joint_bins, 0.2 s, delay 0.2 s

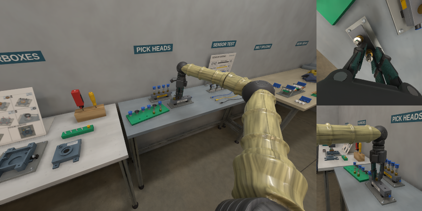R joints 109 64 71 74 -81 -89 153, 802 -634 947, 1 0 -100, 59 -80 0, 24. Torso joints 555. Camera 128 -45 1424, 73 -41 -55, -50 -87 0

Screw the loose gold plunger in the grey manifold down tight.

127 128 129 128 128 128 56 55 128
